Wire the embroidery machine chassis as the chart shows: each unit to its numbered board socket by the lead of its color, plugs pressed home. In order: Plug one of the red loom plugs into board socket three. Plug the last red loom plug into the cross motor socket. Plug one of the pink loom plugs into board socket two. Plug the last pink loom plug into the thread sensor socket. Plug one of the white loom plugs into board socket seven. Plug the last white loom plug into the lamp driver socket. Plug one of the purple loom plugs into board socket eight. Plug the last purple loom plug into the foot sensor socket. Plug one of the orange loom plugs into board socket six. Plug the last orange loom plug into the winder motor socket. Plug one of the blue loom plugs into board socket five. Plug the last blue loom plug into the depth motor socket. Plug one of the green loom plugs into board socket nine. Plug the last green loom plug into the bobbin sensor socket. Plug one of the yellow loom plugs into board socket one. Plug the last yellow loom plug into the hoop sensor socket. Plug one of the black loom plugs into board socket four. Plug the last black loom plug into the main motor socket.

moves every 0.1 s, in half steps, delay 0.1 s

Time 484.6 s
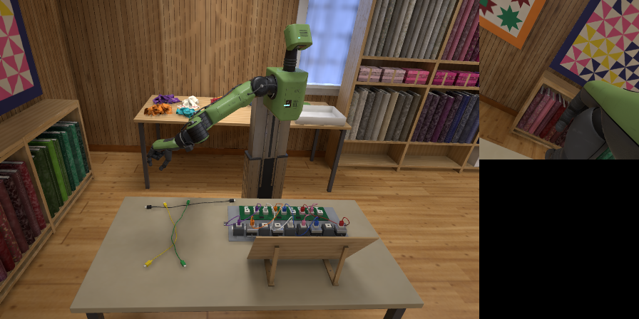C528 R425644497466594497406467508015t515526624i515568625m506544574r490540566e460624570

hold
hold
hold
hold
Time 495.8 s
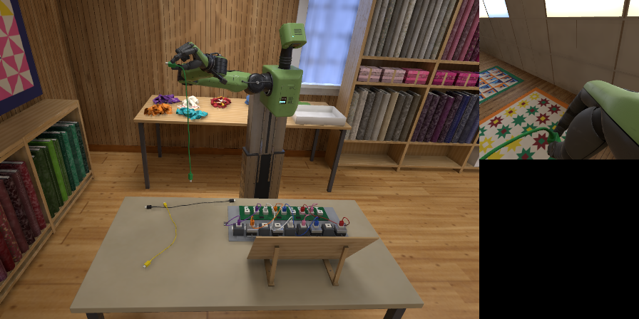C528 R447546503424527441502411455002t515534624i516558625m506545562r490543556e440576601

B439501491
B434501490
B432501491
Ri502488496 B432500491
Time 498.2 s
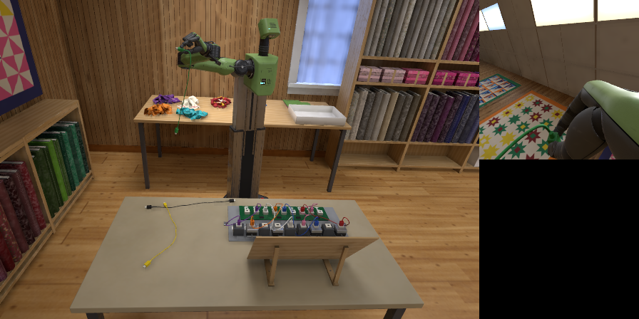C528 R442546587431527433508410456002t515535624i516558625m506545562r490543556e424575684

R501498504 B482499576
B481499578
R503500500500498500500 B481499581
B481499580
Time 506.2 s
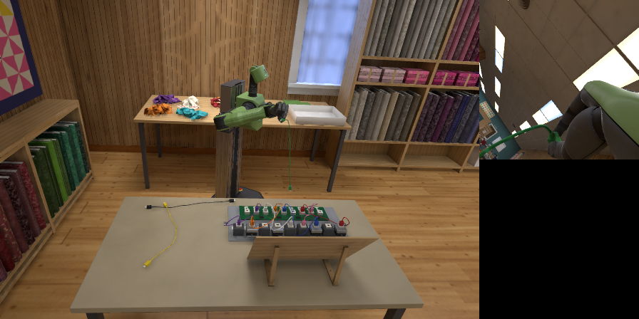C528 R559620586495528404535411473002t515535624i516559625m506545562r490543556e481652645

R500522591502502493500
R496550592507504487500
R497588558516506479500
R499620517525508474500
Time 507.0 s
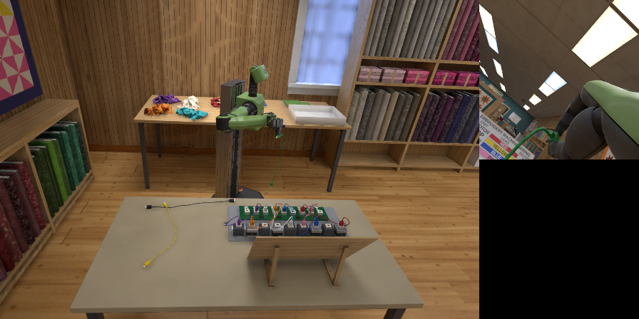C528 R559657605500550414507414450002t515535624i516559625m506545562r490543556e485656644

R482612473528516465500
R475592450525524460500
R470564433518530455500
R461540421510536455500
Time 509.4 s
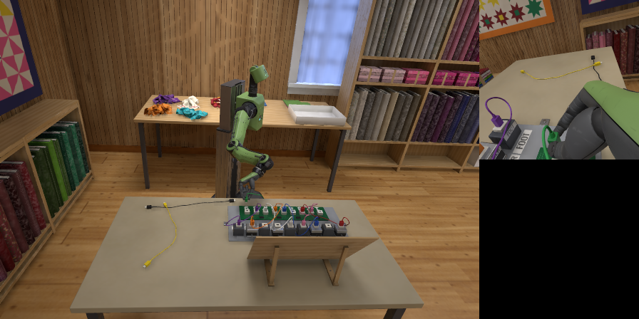C528 R520714549504569428400502496002t515535624i516559625m506545562r490543556e503694645

hold
R500498500
hold
hold
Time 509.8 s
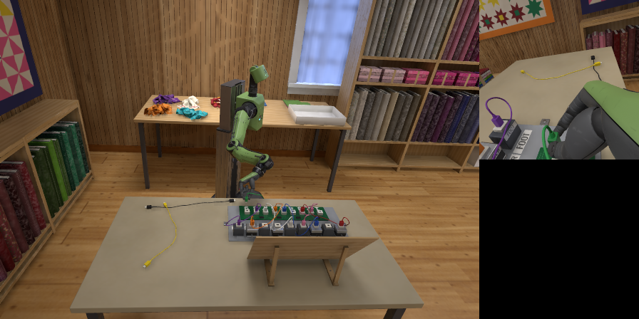C528 R520714549504569428400502496002t515535624i516559625m506545562r490543556e503694645

hold
hold
hold
hold
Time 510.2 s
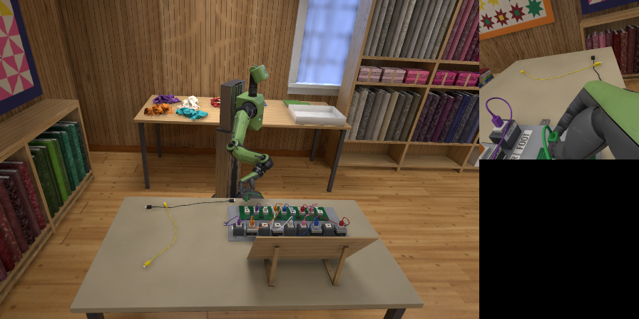C528 R520714549504569428400502496002t515535624i516559625m506545562r490543556e503694645

hold
hold
hold
R496478504501502501500
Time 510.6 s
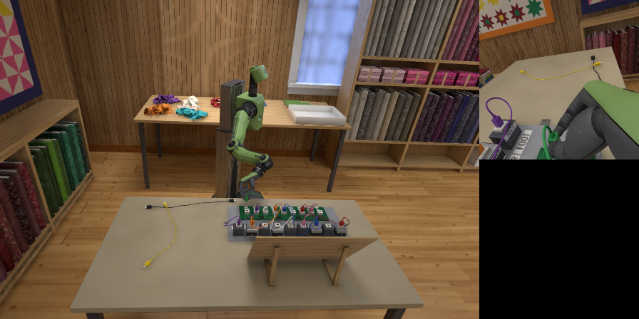C528 R520714549504569428400502496002t515535624i516559625m506545562r490543556e503694645

R490458510501506504500
R483452514503508506500
R480458516503508506500
R487474510501504504500
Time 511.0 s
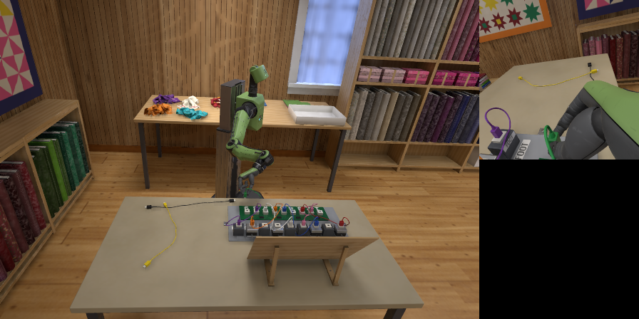C528 R518707551500570429400499500002t515535624i516559625m506545562r490543556e502691644

R496492504
hold
R500500503500500500500
hold
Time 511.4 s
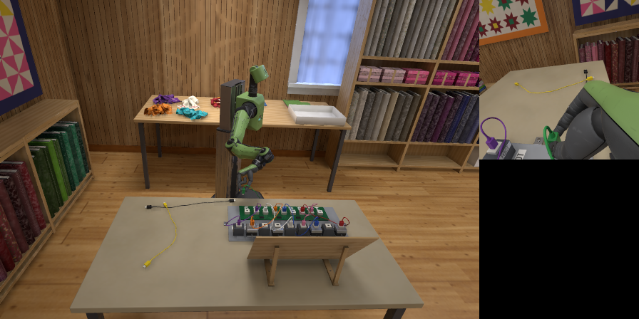C528 R516704552497570429400497502002t515535624i516559625m506545562r490543556e501690643

R500500500
hold
hold
hold
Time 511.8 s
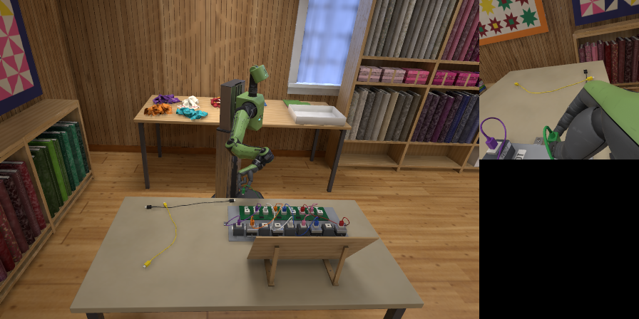C528 R516704552497570429400497502002t515535624i516559625m506545562r490543556e501690643

hold
hold
hold
hold
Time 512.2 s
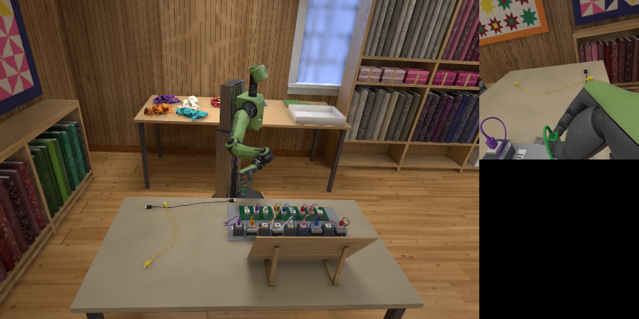C528 R516704552497570429400497502002t515535624i516559625m506545562r490543556e501690643

hold
hold
hold
hold
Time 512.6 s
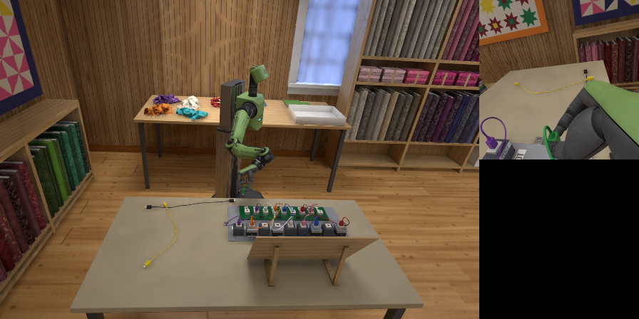C528 R516704552497570429400497502002t515535624i516559625m506545562r490543556e501690643

B506500503
B513500507
B514500507
hold
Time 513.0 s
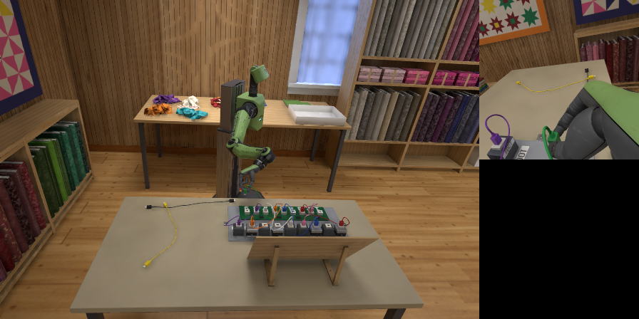C528 R520704551498570429400497501002t515535624i516559625m506545562r490543556e505690642

hold
hold
hold
hold
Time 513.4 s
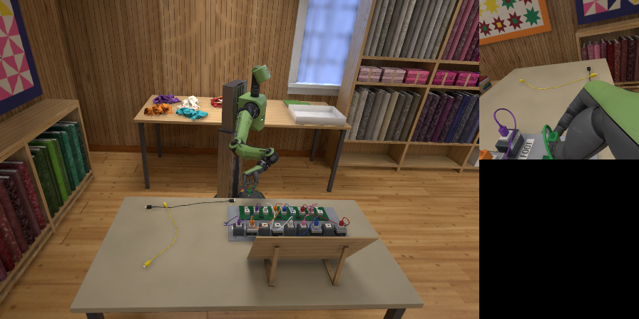C528 R523704551498570429400497500002t515535624i516559625m506545562r490543556e507690641

hold
hold
R493516498500502500500
R489536497499504499500
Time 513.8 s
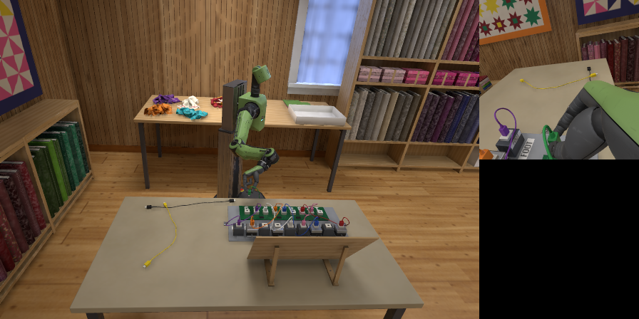C528 R523704550498570429400497500002t515535624i516559625m506545562r490543556e507690641

R487544495499506499500
R485540495
R490524498500502500500
hold
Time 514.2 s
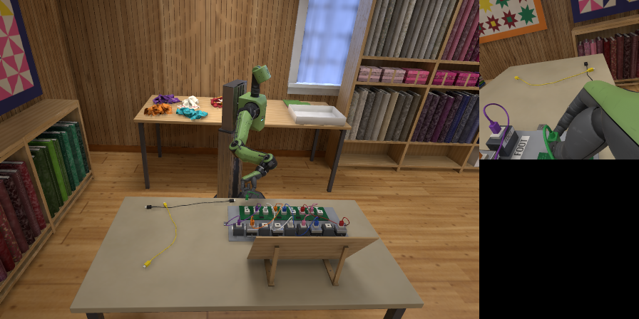C528 R520713549496570429400498504002t515535624i516559625m506545562r490543556e507693642

hold
hold
hold
R499500501
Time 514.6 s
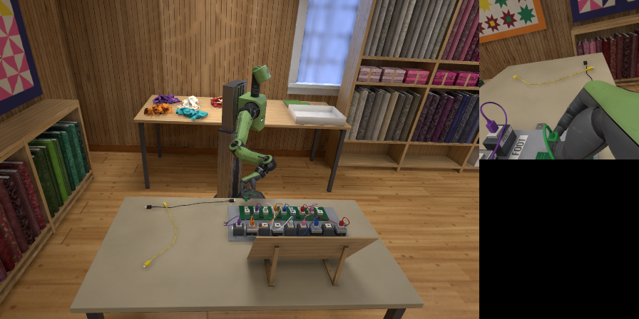C528 R520714549496570429400498504002t515535624i516559625m506545562r490543556e507693642

hold
hold
hold
R505516487499494499500
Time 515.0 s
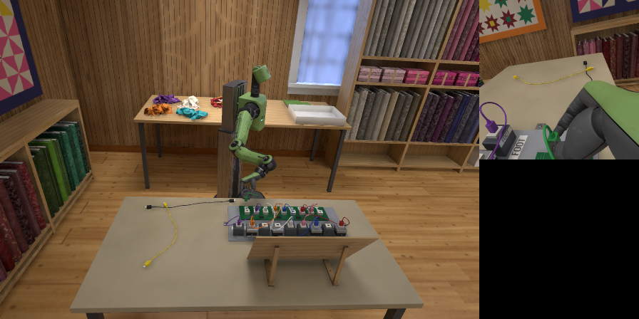C528 R520714549495570429400498504002t515535624i516559625m506545562r490543556e507693642

R508534476499488496500
R508544482500490497500
R504540493499494499500
R501524499
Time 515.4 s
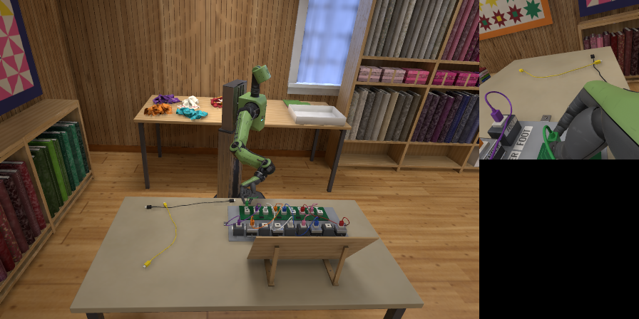C528 R521720546501570429400499498002t515535624i516559625m506545562r490543556e508695643

hold
hold
hold
hold
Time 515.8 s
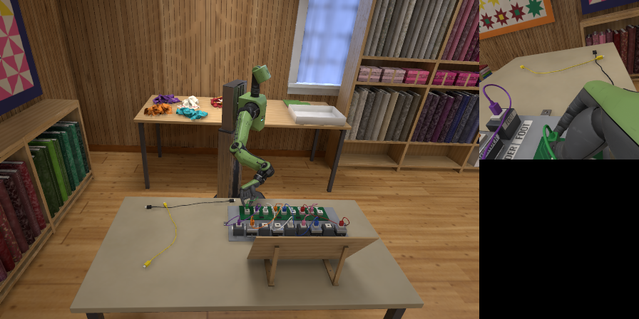C528 R522723546502569428400500497002t515535624i516559625m506545562r490543556e507696644

R501504501t502515495i503484494
R501510501501500499500t502517494i503482493
R501512501t502518494i503481493
R500510500
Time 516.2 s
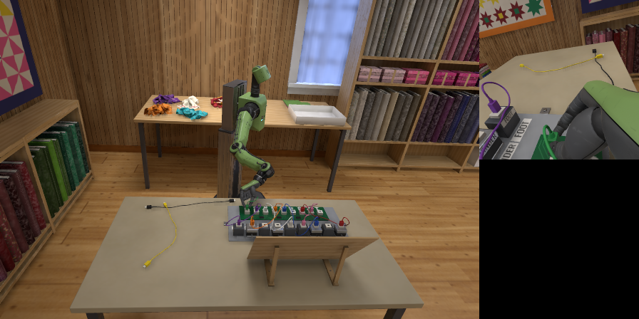C528 R522724546502570429400500497002t515535624i516558625m506545562r490543556e508696644

R503506503
R504506504
R505506506
R505506506
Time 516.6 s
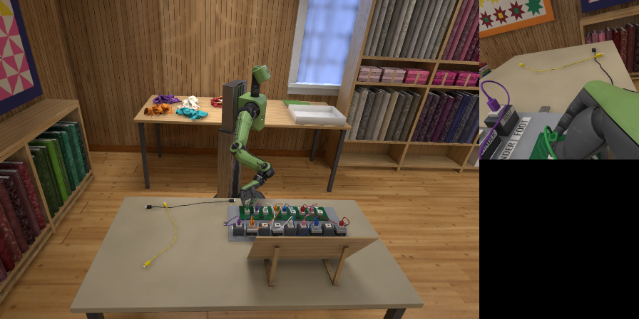C528 R522725547502570428400500497002t515535624i516558626m506545562r490543556e508697644

R505506506
R505506506
R503504503500500500500
R499504501
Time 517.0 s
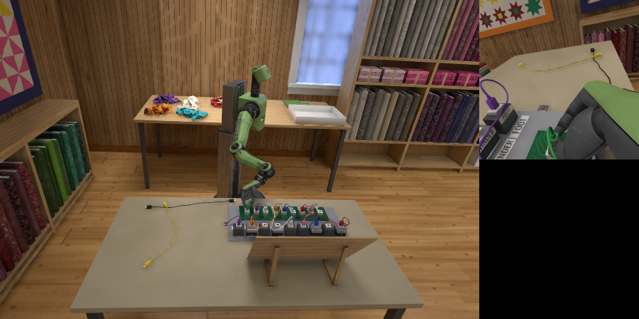C528 R523725548502570428400500497002t514535624i516558626m506545562r490543556e507697644

R497504497
R497504494501498501500
R499508493
R499510493501498501500
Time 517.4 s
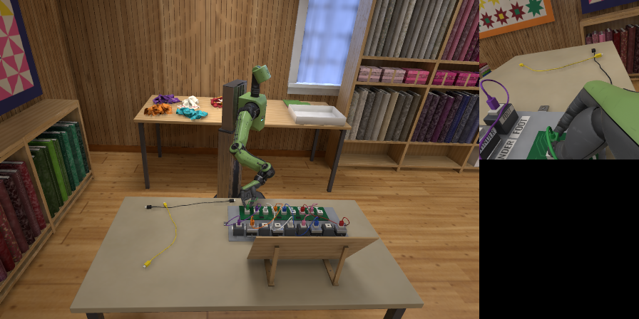C528 R523725547502570428400500496002t515535624i516558625m506545562r490543556e507697644

R499512496501498501500
R500514497501498501500
R500514497501498501500
hold
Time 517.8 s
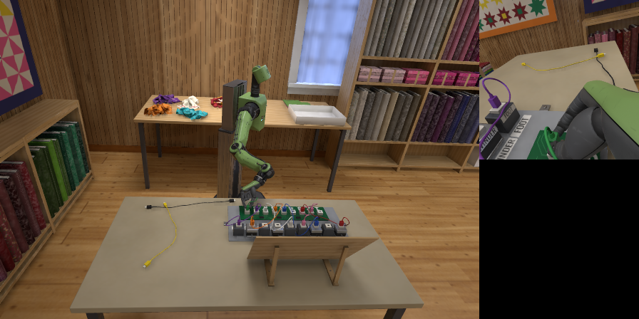C528 R523726547503570428400499495002t515535624i516558625m506545562r490543556e507697644

R499510499
hold
Rt502523491i504478490m500500501
R497514497501498501500t504532485i506469484
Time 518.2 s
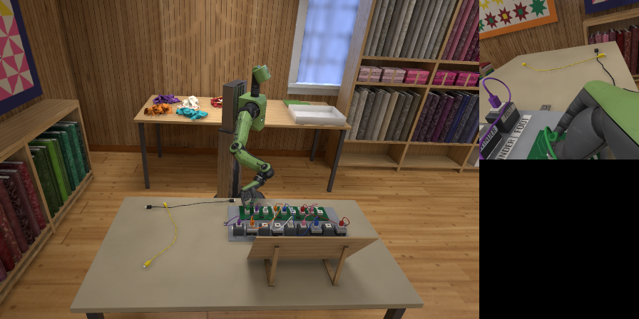C528 R523726547503570428400499495002t515535624i516558625m506545562r490543556e507697644

R496516496t504533484i506468483
R496518496501496501500
R496522496503496503500
R497526497503496503500
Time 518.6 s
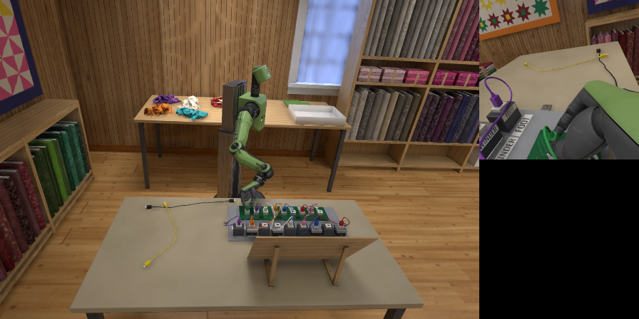C528 R523726546504569428400498492001t516535624i516557625m506545563r490543556e507697644

R497528497503496503500
R497524497501496504500
R497528497503496503500
hold
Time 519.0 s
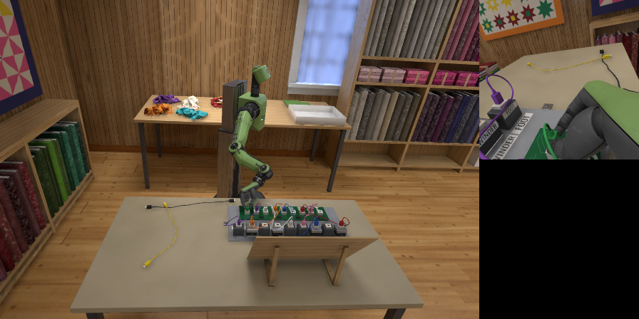C528 R522728547505569428401496490001t517536624i516558625m506545563r490543556e506698645

hold
hold
R497516497503504497500t501529487i505470485r500500501
R497506497502508496500t500516494i503483493m500500502r500499504
R497506497503506497500t498499500i499501499m500499506r500500507
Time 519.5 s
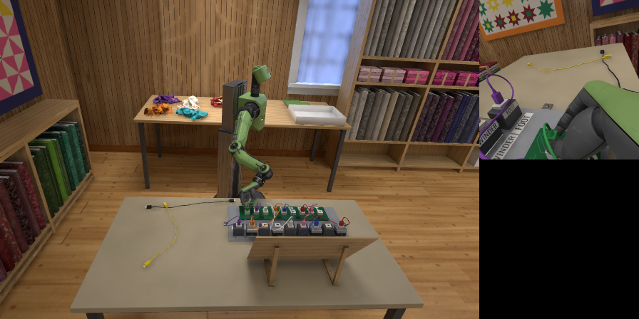C528 R522727547504569428401496490001t517536624i516558625m506545563r490543556e506698645

R497506497t498493501i498507500m500499506r500498508
Rt498492501i498507500r500498506
Rt499493500i499506500m500500502
Ri499502500m500500502
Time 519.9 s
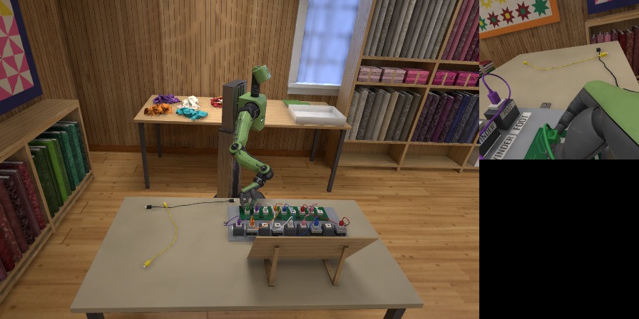C528 R522728546503570429400498493010t515529625i515564625m507544569r490540565e507698645

R500496506500502500500m500500502
R495488524503510506500i500499500m500500502
R489474546507516513500m500500502
R483450560504518521500
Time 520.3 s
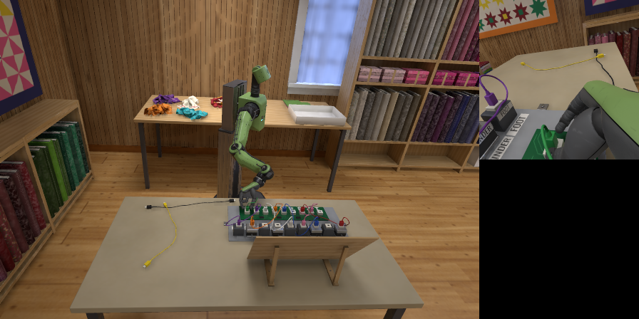C528 R521727548500571429400496496013t515527624i515566625m507544571r490540566e506698645

R485434566496512525500t500498500i500503500m500500502
R523444569486488526500t500499500i500503500
R564468574481462523500
R584496586484450518500
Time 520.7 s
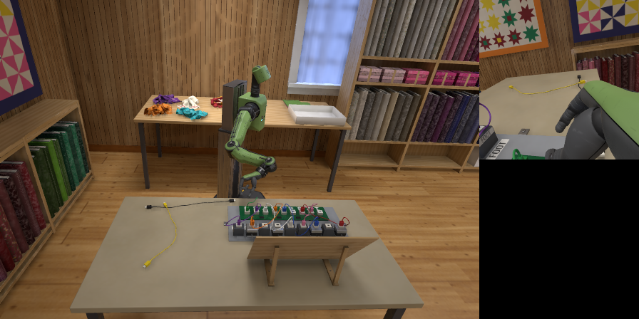C528 R521716562486567427402479500015t515525624i515567625m507544574r490540566e498694645

R585514599490446512500
R576528607497448508500
R566536614505450506500
R552538616510456505500
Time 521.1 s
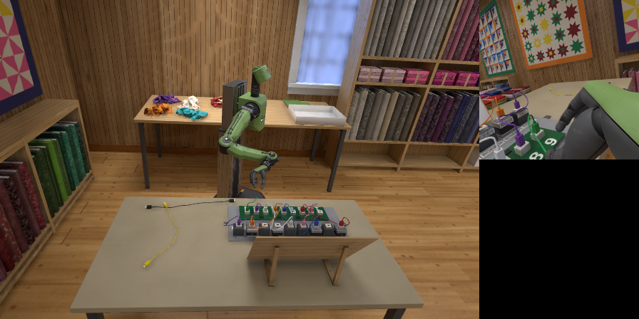C528 R539717582509559420412468467016t515525624i515568625m507544574r490540566e487689647

R540536616514460503500
R529532601516466502500
R519526581513474502500
R508514547508486500500
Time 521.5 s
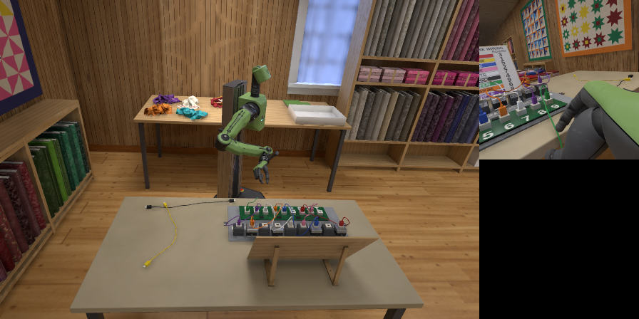C528 R548725606529566431426469440016t515525624i515568625m507544574r490540566e483684647

R505506517
hold
hold
hold
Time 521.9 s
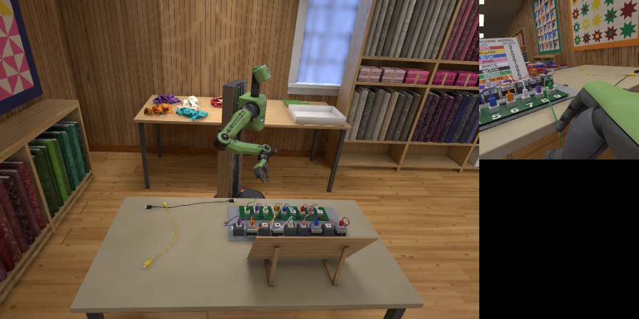C528 R549727612533569435430471434016t515525624i515568625m507544574r490540566e482684647

hold
R500504500
R500518500e501512499
R500534500e501530499
R501546501e500542500
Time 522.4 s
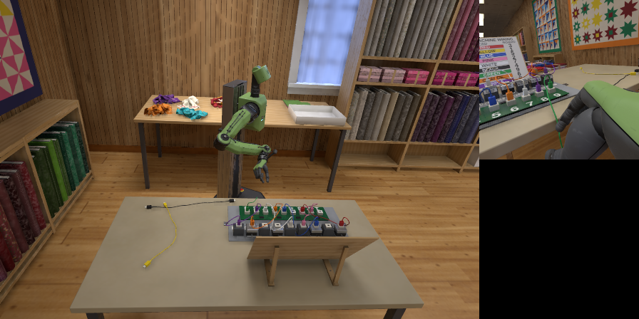C528 R549728612533568435430472434016t515525624i515568625m507544574r490540566e482685647

R501552501500500500500e499544501
R501550501e499544501
R501542501e500544500
R503528503e501538499
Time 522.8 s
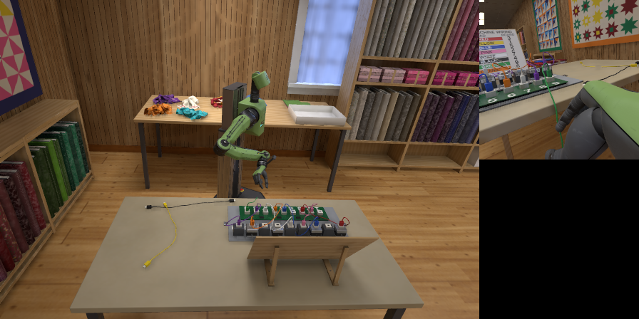C528 R549739612534569436431472434016t515525624i515568625m507544574r490540566e482694647

hold
R500500500
hold
hold
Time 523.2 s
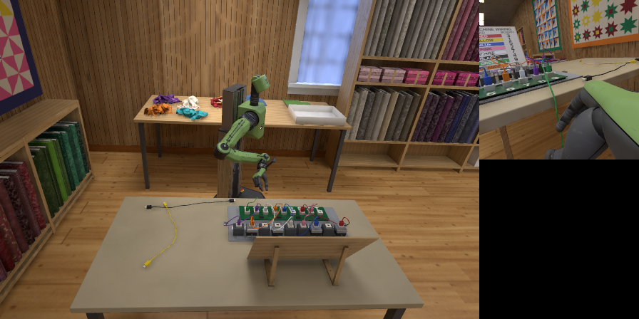C528 R549742612533568435430471434016t515525624i515568625m507544574r490540566e482700647

hold
R485520481501510499500
R469540464503522494500
R455562458507534490500
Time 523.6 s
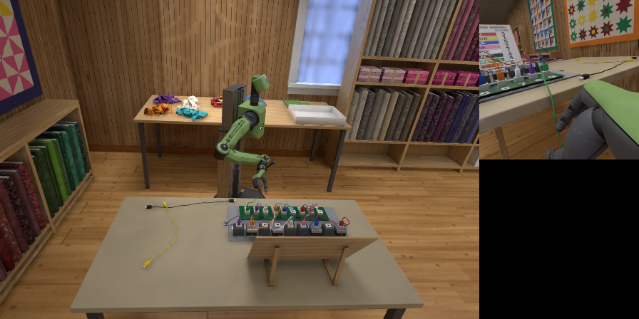C528 R546747608529569433425474440016t515525624i515568625m507544574r490540566e481703649

R446578463512540489500
R447594481516544488500
R453604503519544488500
R470606517522538488500
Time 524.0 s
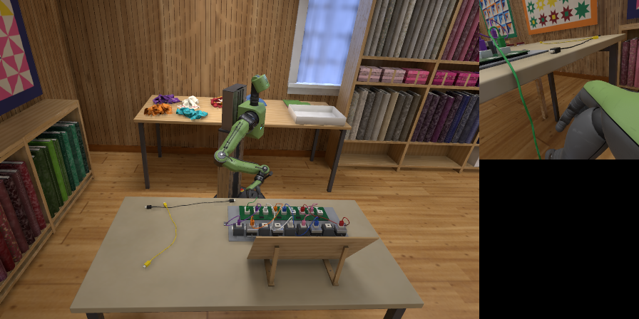C528 R535764604516573434409485461016t515525624i515568625m507544574r490540566e480718656

R485604522522528488500
R495592515517514489500
R497574508513504493500
R500542503507500496500
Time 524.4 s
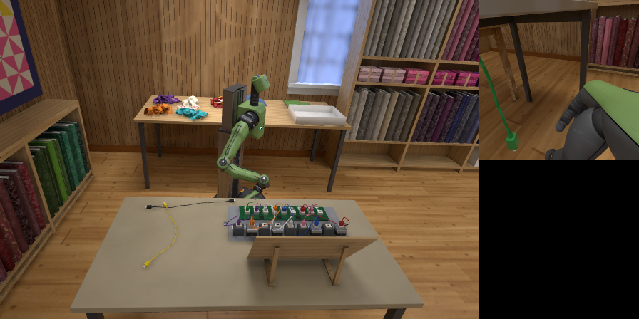C528 R532786607511581443403497476016t515525624i515568625m507544574r490540566e485734666

R501514501
hold
hold
R496498481496482501500
R494496459492464500500
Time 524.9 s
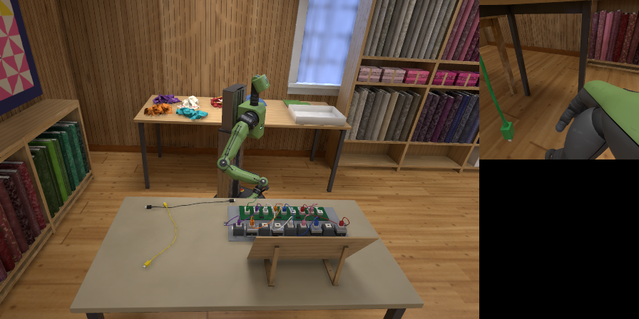C528 R532789608513582444403499476016t515525624i515568625m507544574r490540566e485736668

R504496449493464498500
R516498452497474500500
R512498469499486501500
hold
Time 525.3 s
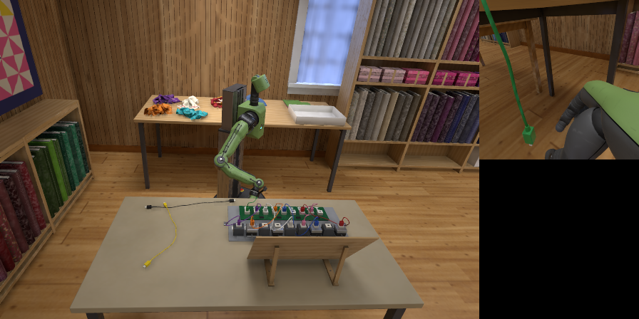C528 R533789598526580446411497454016t515525624i515568625m507544574r490540566e481729664

hold
hold
R508502485497498491500
R512502469495498486500
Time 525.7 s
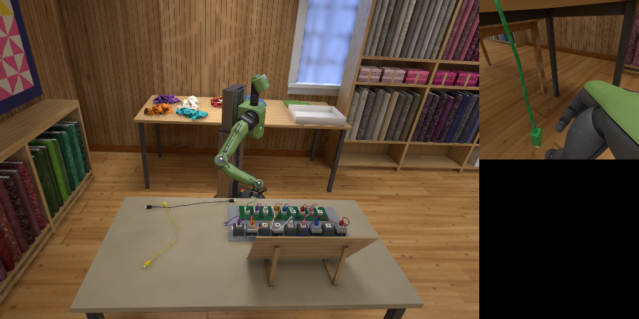C528 R534788596527579446412498452016t515525624i515568625m507544574r490540566e481728663

R512500469496500490500
R513498476499500496500
R509500486
hold
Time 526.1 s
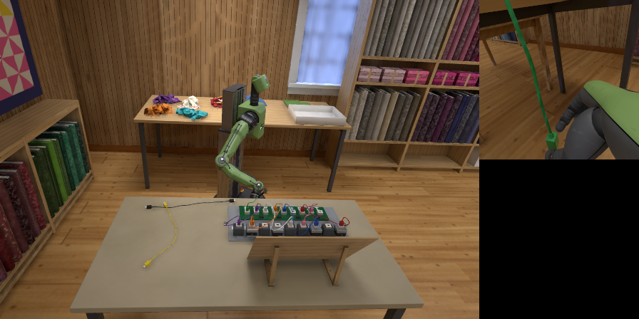C528 R537788590533576444413502452016t515525624i515568625m507544574r490540566e483729663

hold
Rt500504500i500496500
Rt500505500
Rt500505500i500495500
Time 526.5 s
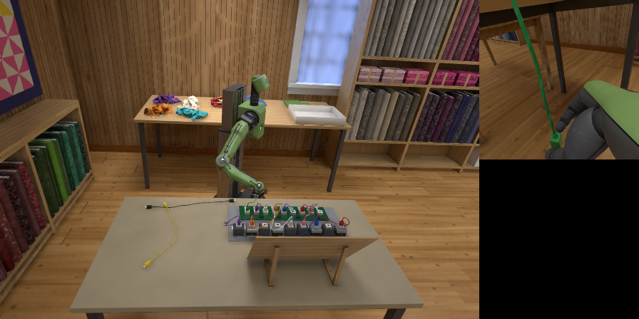C528 R537789590533576444413502452013t515527624i515566625m507544574r490540566e483729662

Rt500504500i500495500
Rt500504500i500495500
Rt500504500i501495500
Rt500504500i501495500
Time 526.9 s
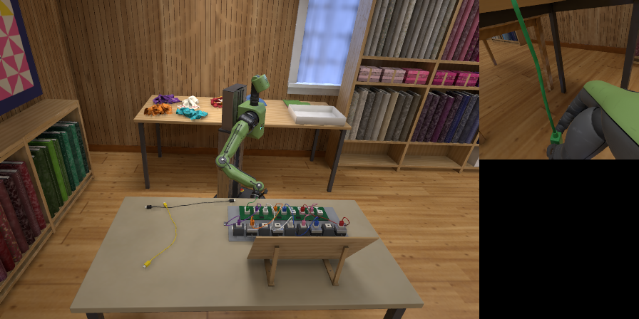C528 R537789590533576444413502452005t515532624i515560626m507544574r490540566e483729662

Rt500501500i500498500
Rt501505498i501494498m500499499r500500499
Rt501511496i501489496m500500497r500500497
Rt501513495i502488495
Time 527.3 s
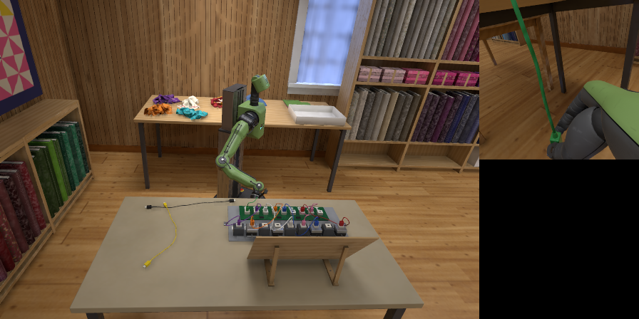C528 R537789590533576444413502452003t515533624i516558625m507544573r490540565e483729662

Rt501513496m500500497r500500497
Rt501513496i502487495m500500497r500500497
Rm500500497
Rm500500497r500500497
R500496506
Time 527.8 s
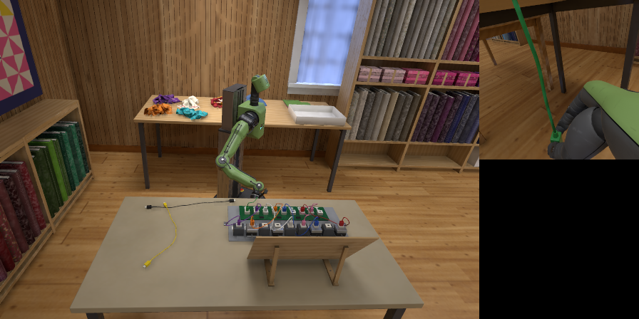C528 R537789590533576444413502452002t515534624i516558625m507544569r490540561e483729662

R501486530i502488496m500500497r500501497
R505470553498498504500
R521436546494488508500m500500497
R539404527490480515500m500500497r500501499
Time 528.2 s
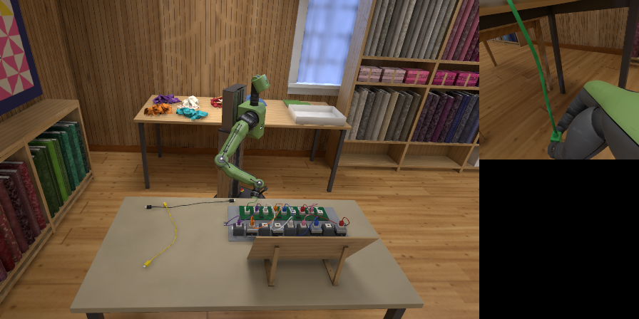C528 R538785596532576444413501451002t515534624i516558625m507544566r490541557e480727662

R551388507487478521500
R554382493484476521500
R550380489482476522500t502512496m500501499r499501499
R547378492482478525500
